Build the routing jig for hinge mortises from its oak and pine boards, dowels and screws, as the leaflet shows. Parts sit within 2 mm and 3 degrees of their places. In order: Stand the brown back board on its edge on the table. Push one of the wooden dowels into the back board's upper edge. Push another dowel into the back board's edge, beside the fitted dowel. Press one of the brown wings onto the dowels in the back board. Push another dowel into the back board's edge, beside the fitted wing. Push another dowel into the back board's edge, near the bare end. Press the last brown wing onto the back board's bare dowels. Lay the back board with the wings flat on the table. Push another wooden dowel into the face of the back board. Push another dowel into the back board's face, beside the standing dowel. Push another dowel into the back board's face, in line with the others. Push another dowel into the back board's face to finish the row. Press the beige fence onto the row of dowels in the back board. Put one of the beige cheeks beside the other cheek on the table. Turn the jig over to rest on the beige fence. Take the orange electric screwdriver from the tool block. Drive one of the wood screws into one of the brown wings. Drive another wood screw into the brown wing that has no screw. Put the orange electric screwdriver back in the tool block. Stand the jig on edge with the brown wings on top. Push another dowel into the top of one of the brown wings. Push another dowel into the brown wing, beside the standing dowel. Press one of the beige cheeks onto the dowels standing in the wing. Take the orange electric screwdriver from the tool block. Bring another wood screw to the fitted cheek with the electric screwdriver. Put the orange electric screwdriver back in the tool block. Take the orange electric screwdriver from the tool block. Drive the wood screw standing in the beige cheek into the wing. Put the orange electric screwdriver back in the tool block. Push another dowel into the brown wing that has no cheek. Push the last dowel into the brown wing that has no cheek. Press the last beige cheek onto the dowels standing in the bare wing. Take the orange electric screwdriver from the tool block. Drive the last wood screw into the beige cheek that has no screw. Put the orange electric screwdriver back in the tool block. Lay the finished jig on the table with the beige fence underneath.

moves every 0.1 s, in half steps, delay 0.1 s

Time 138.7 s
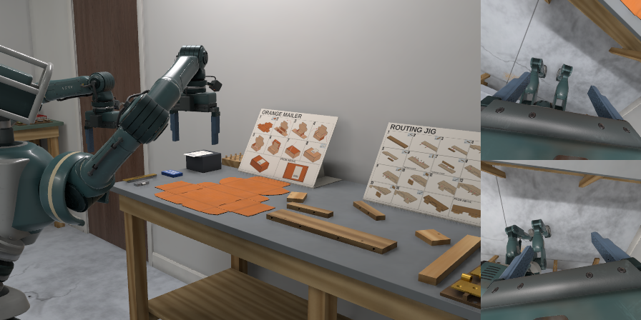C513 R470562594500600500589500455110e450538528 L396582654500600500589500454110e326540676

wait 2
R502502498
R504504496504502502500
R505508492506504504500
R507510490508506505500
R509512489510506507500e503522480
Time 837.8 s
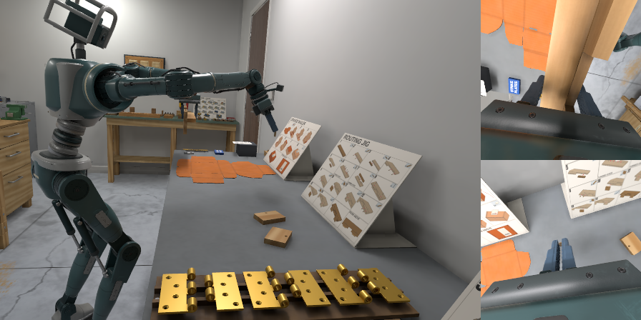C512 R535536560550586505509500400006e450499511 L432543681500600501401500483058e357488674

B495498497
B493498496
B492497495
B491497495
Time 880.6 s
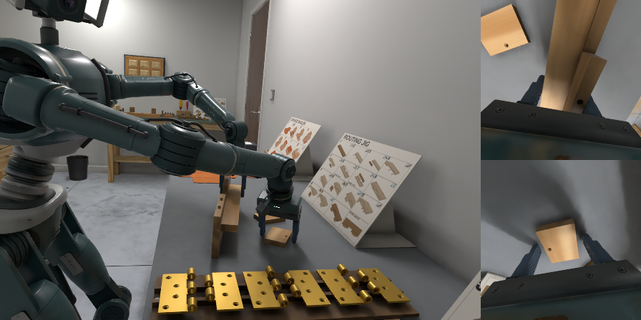C512 R531597454510597524407500537080e472527393 L497587503500600501400500503058e446499547

R502500499500500500460
R500500500500500500460
R500500500500500500460
R500500500500500500490
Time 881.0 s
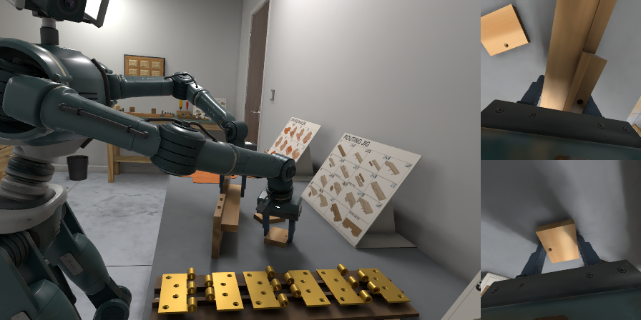C512 R531597454510597524407500537057e472527392 L497587503500600501400500503058e446499547

R500500500501500502490
R500500500500500500490
R500500500500500500500
hold
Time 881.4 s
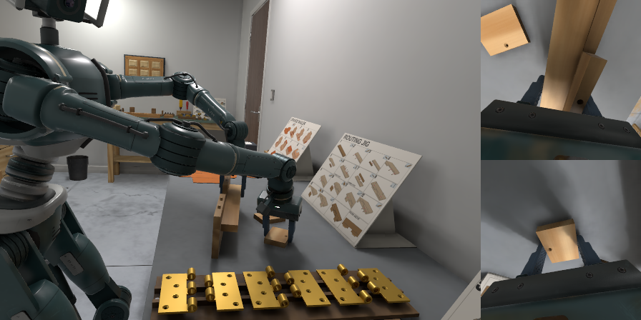C512 R531597454509597524407499537057e472527392 L497587503500600501400500503058e446499547

hold
hold
hold
hold
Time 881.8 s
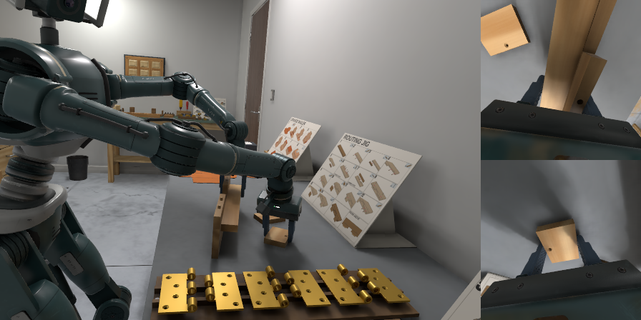C512 R531597454509597524407500537057e472527392 L497587503500600501400500503058e446499547

hold
hold
hold
hold
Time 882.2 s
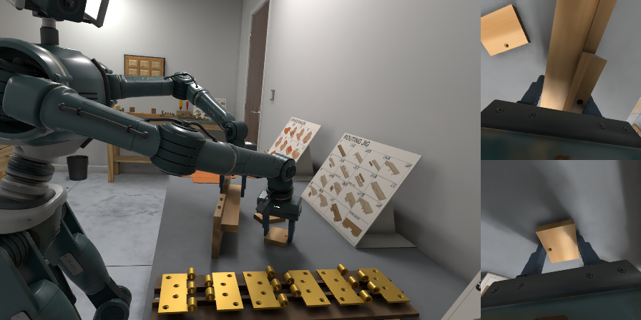C512 R531597454509597524407500537057e472527392 L497587503500600501400500503058e446499547

R501480502
R501460502498504501500
R502458499498514504500
R499472498498526508500
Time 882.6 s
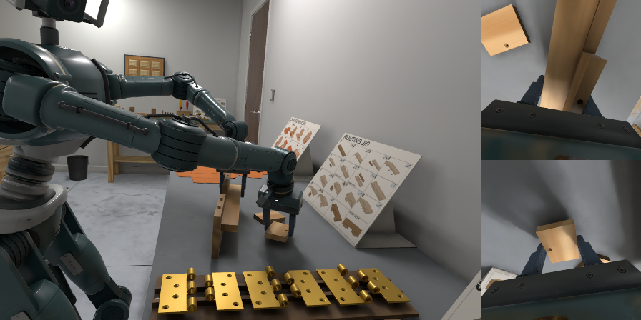C512 R531592454509597523408499539057e472525392 L497587503500600501400500503058e446499547

R498476497499538510500
R496472498496548509500
R494470497494554510500
R490470499494554510500
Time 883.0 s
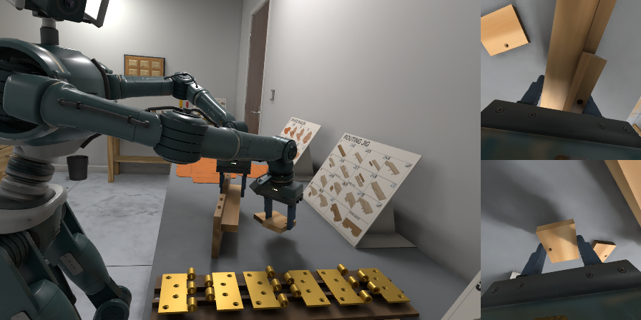C512 R531587454509598519421495561057e473521391 L497587503500600501400500503058e446499547

R488470500494554510500
R486470499494556510500
R483472498493556509500
R482474497492556507500
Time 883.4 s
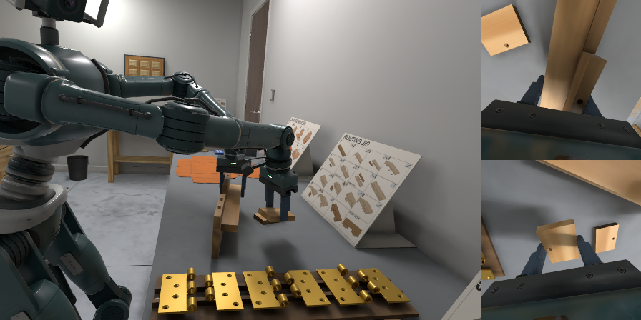C512 R528580453507599511456493590057e474517392 L497587503500600501400500503058e446499547

R480474498494556506500
R478474499494556506500
R480474498493556504500
R478476499492556502500
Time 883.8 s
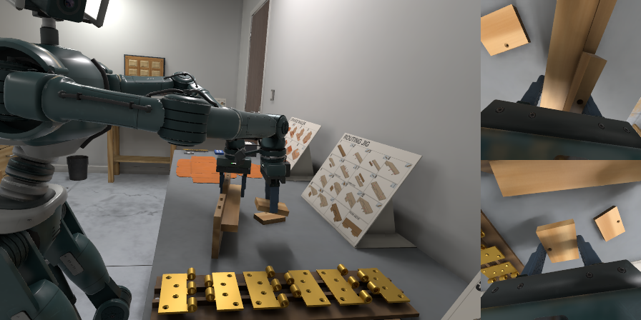C512 R523574453506600503496497600057e474514392 L497587503500600501400500503058e446499547

R477476497494556501500
R477474497494558501500
R478474499493558500500e501478506
R478474499492556498500e500474504
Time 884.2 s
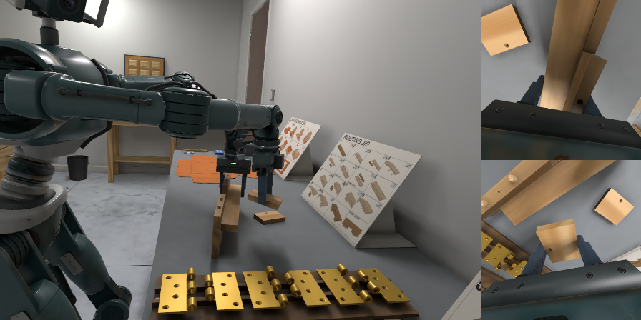C512 R519569452505600496537502593057e474510392 L497587503500600501400500503058e446499547

R478474499492556498500
R478476499494556497500
R478476499492556495500
R477474497491556493500
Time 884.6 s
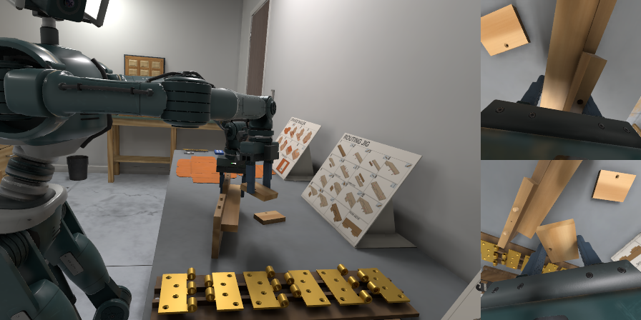C512 R514564452504599488570506571057e474506393 L497587503500600501400500503058e446499547

R477474497491556493500
R476478498491556493500
R476490498490556492500
R476502498489554490500
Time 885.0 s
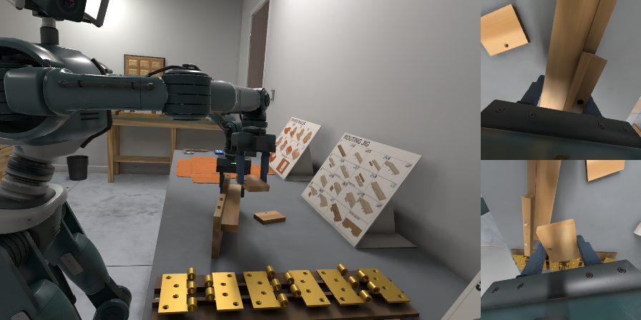C512 R509559451503598481593505536057e474503394 L497587503500600501400500503058e446499547

R483516498492548491500
R493522500493542492500
R497524499496532493500
R500522500497520495500
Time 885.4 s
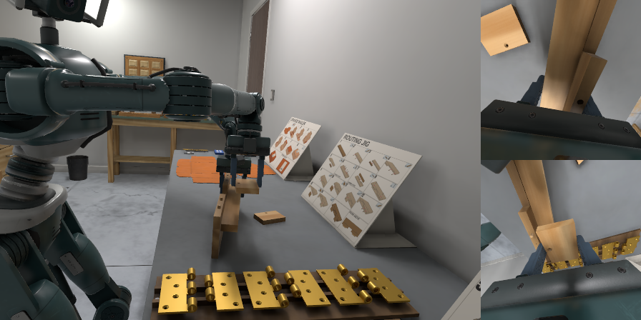C512 R506562451501597474600500503057e474504397 L497587503500600501400500503058e446499547

R499514498
R500506500
R500500500500500500500
hold
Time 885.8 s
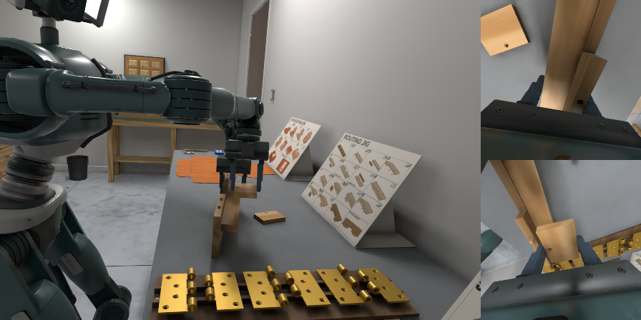C512 R506564451501596473600498497057e474505397 L497587503500600501400500503058e446499547

hold
R485498490
R467498480
R456498473
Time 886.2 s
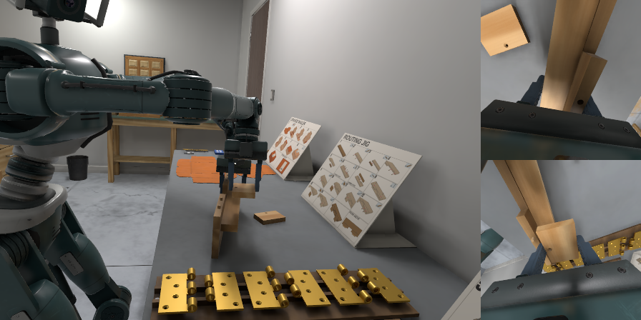C512 R503564449501596473600498497057e474505396 L497587503500600501400500503058e446499547

R454502474
R467514480
R482526490
R495524496
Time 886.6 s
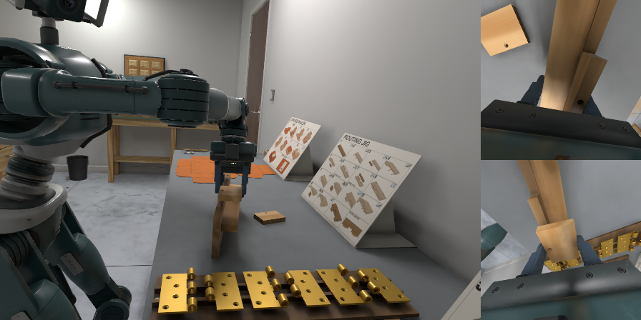C512 R496566444501596473600498497057e474505388 L497587503500600501400500503058e446499547

R498514501
R500508500
R500508500
R500512500
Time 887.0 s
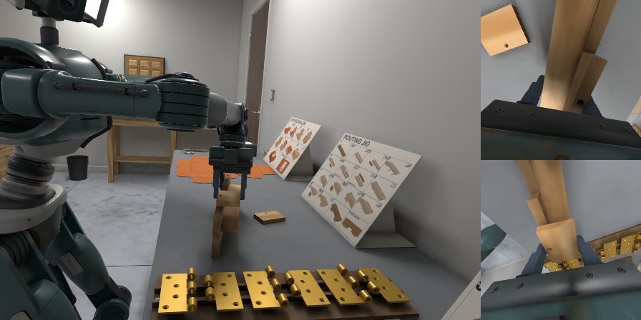C512 R495568444501596473600498497057e474507387 L497587503500600501400500503058e446499547

R500516500500500500500
hold
hold
hold
R500518500
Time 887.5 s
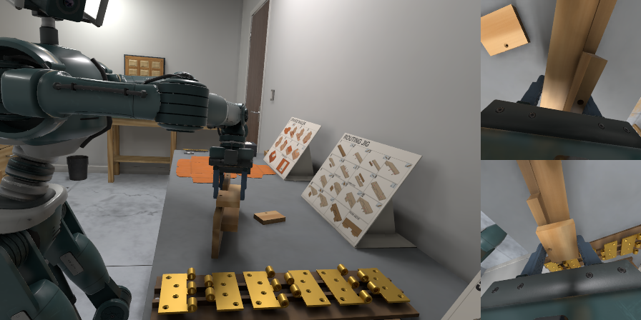C512 R495568444500596473600499497057e474507387 L497587503500600501400500503058e446499547

R500522500
hold
hold
hold
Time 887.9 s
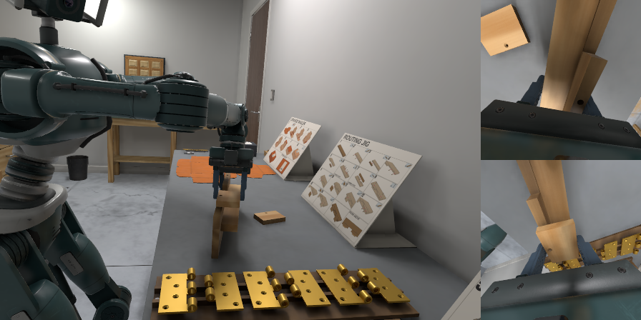C512 R495569444500596473600499497057e474507388 L497587503500600501400500503058e446499547

hold
R500522500501500497522
hold
hold
R503498501500500500500
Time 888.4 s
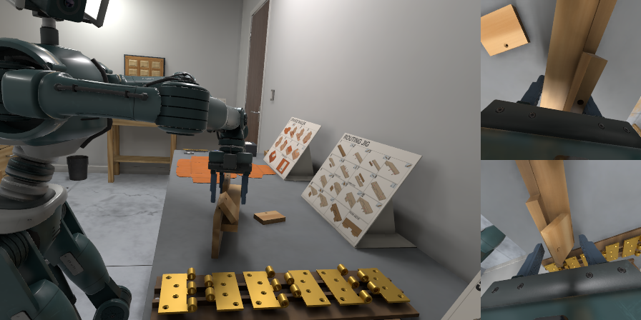C512 R495571444501596473600499497071e474509387 L497587503500600501400500503058e446499547

hold
hold
R500488500
R500464500
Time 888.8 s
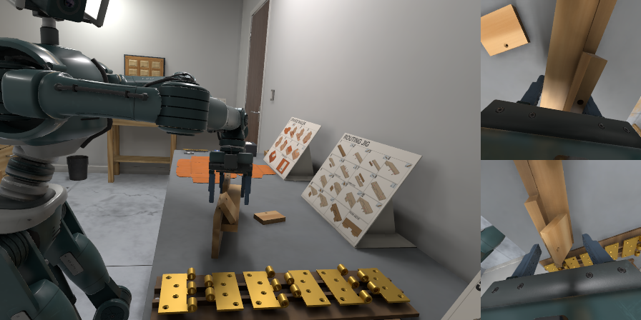C512 R495571444501596473600499497079e474509388 L497587503500600501400500503058e446499547

R500454500503496501460
R498470501506486503460
R494488501513474506460
R489496502518464508460
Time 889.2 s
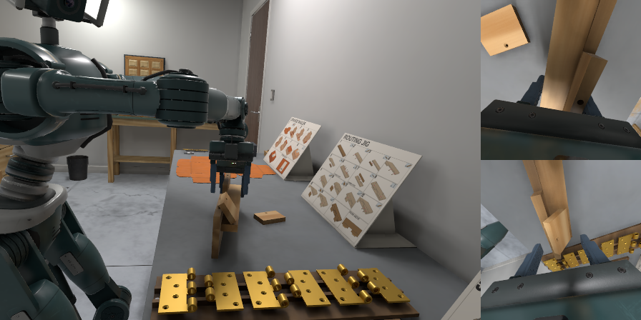C512 R495564444501597475600499500072e474505386 L497587503500600501400500503058e446499547

R487500501521458508460
R484504500523456507460
R484504500522458506460
R488504500518466503500
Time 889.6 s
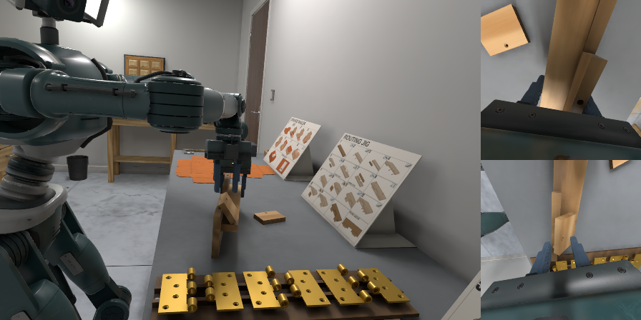C512 R492564444501600490595502530032e472507377 L497587503500600501400500503058e446499547

R494502501513478502500
R496502500505490501500
R497504499
R500510500
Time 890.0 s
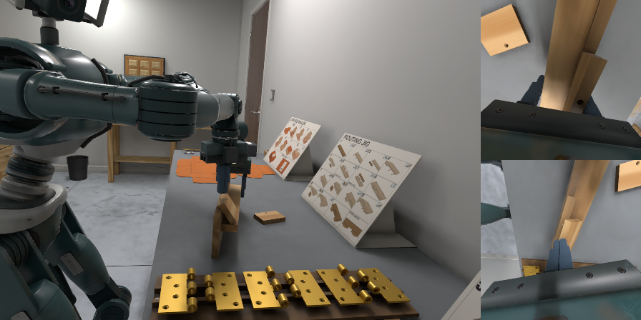C512 R490564444500600500588500547000e471508372 L497587503500600501400500503058e446499547

R502516499
R500518500
R500518500
R500518500
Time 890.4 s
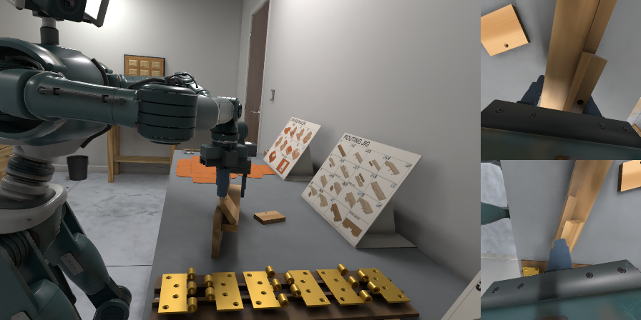C512 R490567444500600500588500547000e471510372 L497587503500600501400500503058e446499547

R500524500
R500530500
R500538500
R500544500
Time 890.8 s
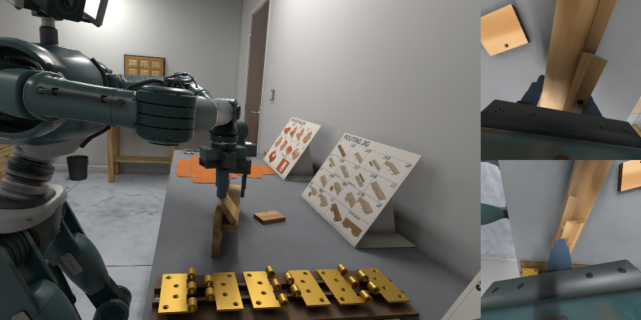C512 R490567444501600500588499547000e471510372 L497587503500600501400500503058e446500547

R500548500
hold
R504504500500500500510 L504504500500500500500
R504504500501500502505
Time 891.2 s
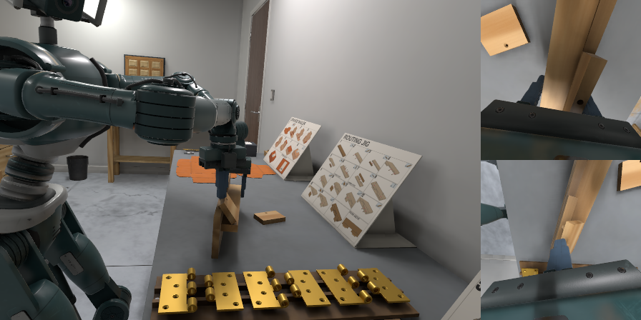C512 R490567444502600500588498547000e471510372 L497587503500600501400500503058e446500547

R504504502 L503504501500500500500
R500504500501500502500
R501498502
hold
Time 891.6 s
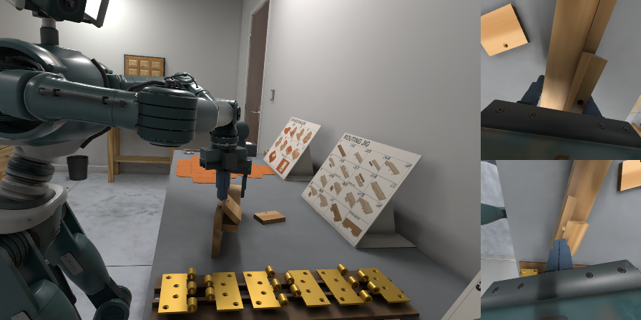C512 R491568444502600500588499547000e471510372 L497587503499600501400499503058e446500547

hold
hold
hold
hold
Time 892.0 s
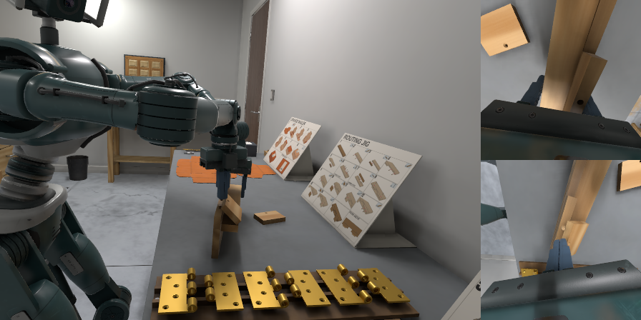C512 R491568444502600500588498547000e471510372 L497587503499600501400499503058e446500547

hold
hold
hold
hold
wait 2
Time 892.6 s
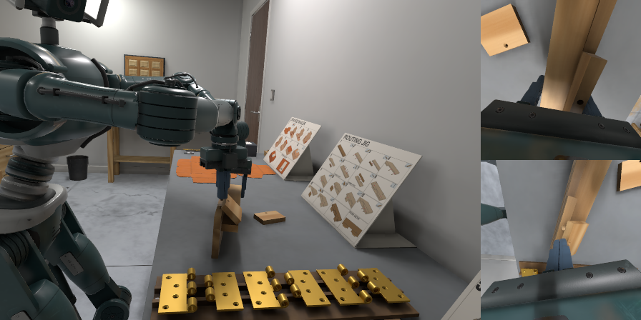C512 R491568444502600500588498547000e471510372 L497587503499600501400499503058e446500547

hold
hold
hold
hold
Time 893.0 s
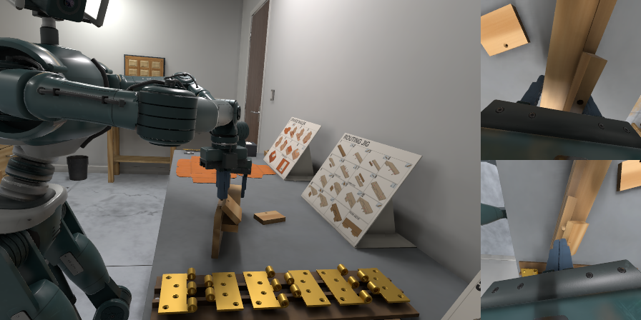C512 R491568444502600500588498547000e471510372 L497587503499600501400499503058e446500547

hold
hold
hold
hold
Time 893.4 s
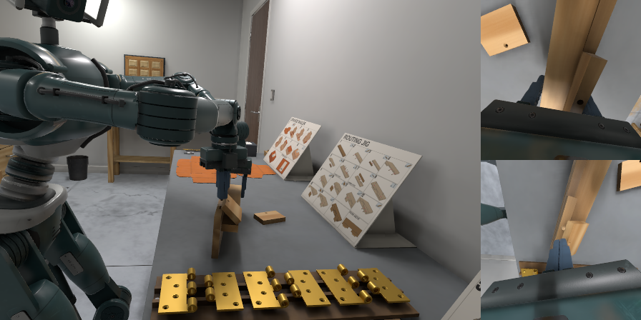C512 R491568444502600500588498547000e471510372 L497587503499600501400499503058e446500547

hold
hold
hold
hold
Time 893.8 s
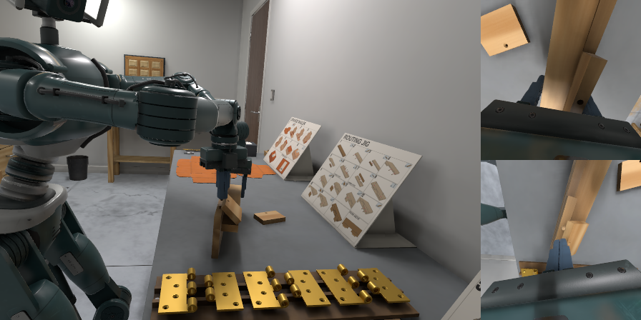C512 R491568444502600500588498547000e471510372 L497587503499600501400499503058e446500547

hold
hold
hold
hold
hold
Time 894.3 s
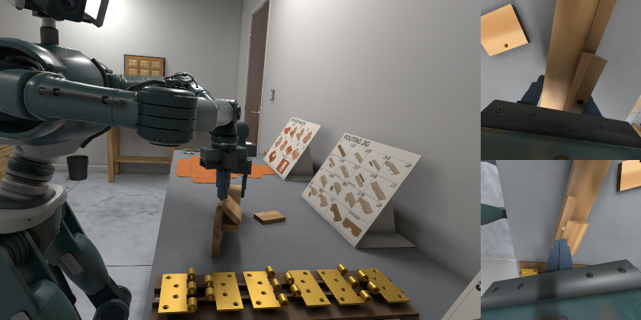C512 R491568444502600500588498547000e471510372 L497587503499600501400499503058e446500547

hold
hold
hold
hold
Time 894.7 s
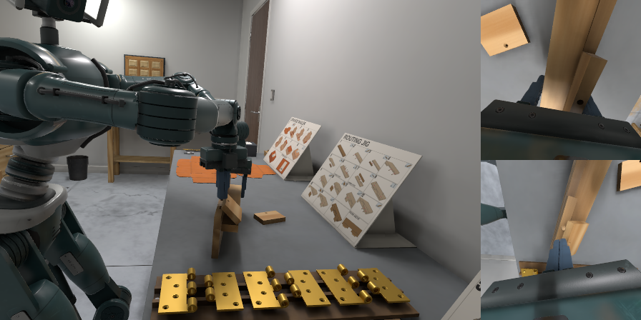C512 R491568444502600500588498547000e471510372 L497587503499600501400499503058e446500547

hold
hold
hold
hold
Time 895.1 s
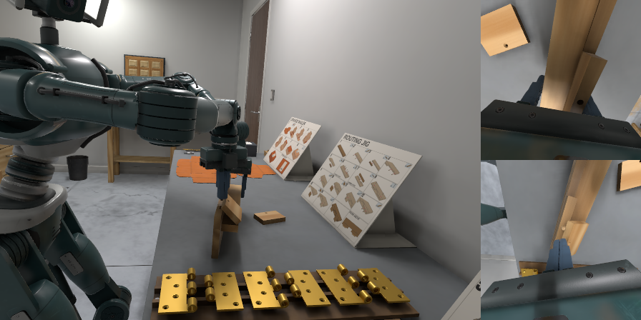C512 R491568444502600500588498547000e471510372 L497587503499600501400499503058e446500547

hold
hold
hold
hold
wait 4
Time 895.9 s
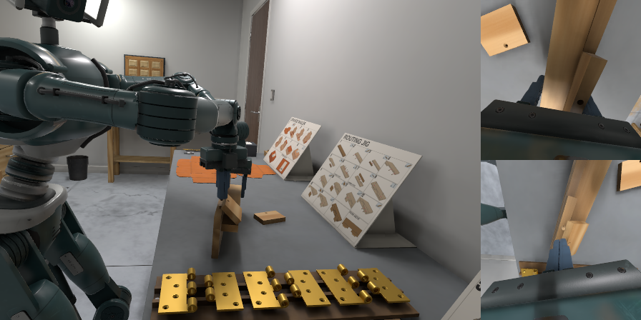C512 R491568444502600500588498547000e471510372 L497587503499600501400499503058e446500547

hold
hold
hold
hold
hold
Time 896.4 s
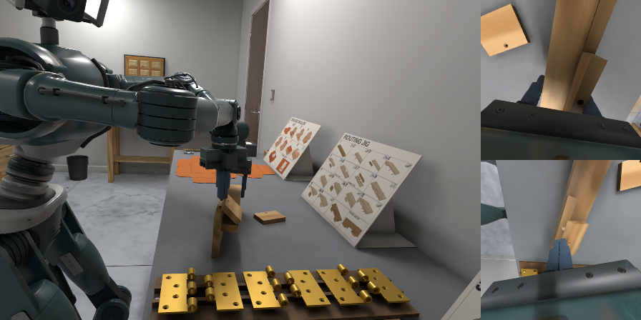C512 R491568444502600500588498547000e471510372 L497587503499600501400499503058e446500547

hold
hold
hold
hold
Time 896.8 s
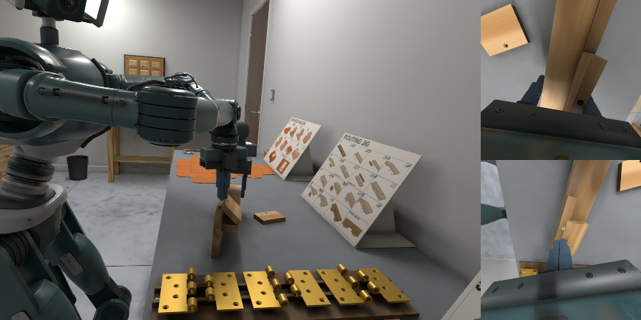C512 R491568444502600500588498547000e471510372 L497587503499600501400499503058e446500547

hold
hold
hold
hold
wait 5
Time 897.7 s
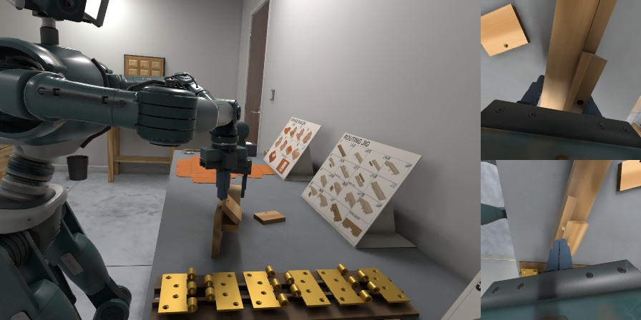C512 R491568444502600500588498547000e471510372 L497587503499600501400499503058e446500547

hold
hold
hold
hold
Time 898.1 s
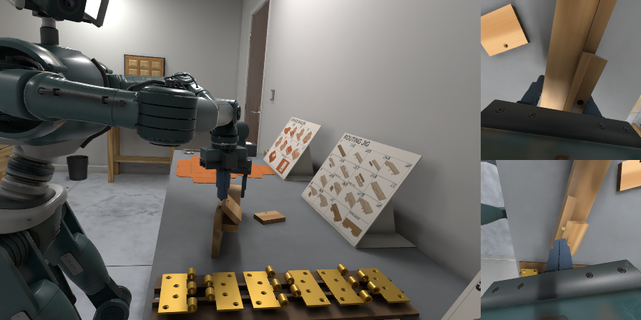C512 R491568444502600500588498547000e471510372 L497587503499600501400499503058e446500547

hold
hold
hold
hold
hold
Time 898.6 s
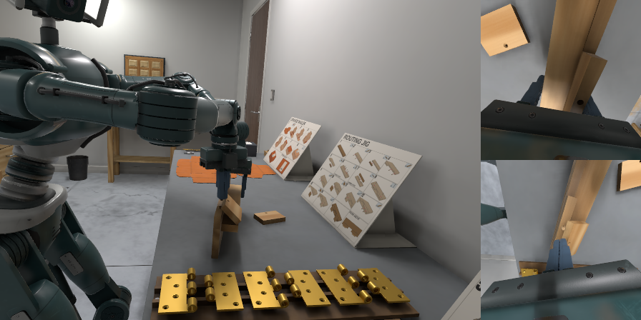C512 R491568444502600500588498547000e471510372 L497587503499600501400499503058e446500547

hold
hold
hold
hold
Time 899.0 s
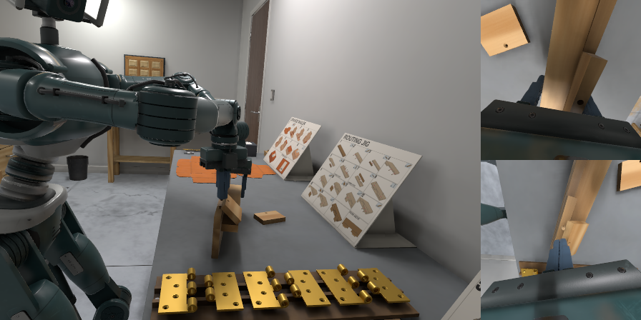C512 R491568444502600500588498547000e471510372 L497587503499600501400499503058e446500547

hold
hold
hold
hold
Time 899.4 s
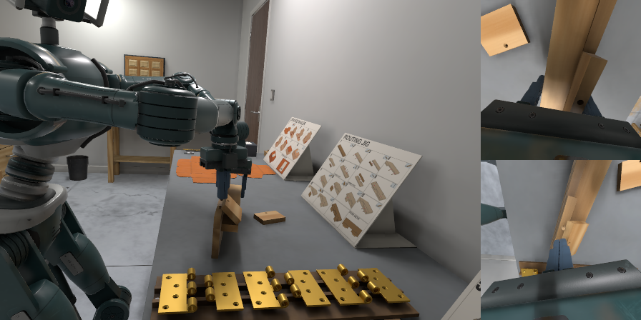C512 R491568444502600500588498547000e471510372 L497587503499600501400499503058e446500547

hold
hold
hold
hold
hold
